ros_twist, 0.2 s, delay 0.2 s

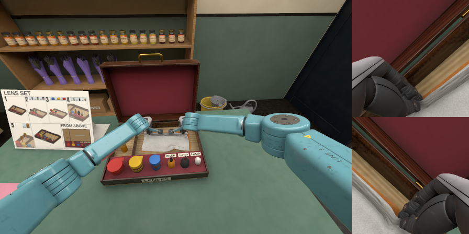R 620 -88 39, 7 0 -100, 100 0 7, 0, tips 14 41 122, 22 50 125, 8 52 127. L 635 94 38, 11 0 -99, -99 0 -11, 0, tips 13 -43 123, 22 -51 126, 4 -55 123. Base. Head -5 42. Camera 131 -7 594, 74 -6 -67, -9 -100 0

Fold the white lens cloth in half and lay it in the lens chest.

right_twist: {linear: {x: 0.020, y: -0.001, z: -0.020}, angular: {x: 0.00, y: 0.00, z: 0.00}}
right_gripper: {position: 0.000}
right_thumb: {thumb_x: 0.000, thumb_y: 0.000, thumb_z: 0.000}
right_index: {index_x: 0.000, index_y: 0.000, index_z: 0.000}
right_middle: {middle_x: 0.000, middle_y: 0.000, middle_z: 0.000}
left_twist: {linear: {x: 0.017, y: -0.001, z: -0.020}, angular: {x: 0.00, y: 0.00, z: 0.00}}
left_gripper: {position: 0.000}
left_thumb: {thumb_x: 0.000, thumb_y: 0.000, thumb_z: 0.000}
left_index: {index_x: 0.000, index_y: 0.000, index_z: 0.000}
left_middle: {middle_x: 0.000, middle_y: 0.000, middle_z: 0.000}
cmd_vel: {linear: {x: 0.000, y: 0.000}, angular: {z: 0.00}}
head: {pan: 0.00, tilt: 0.00}
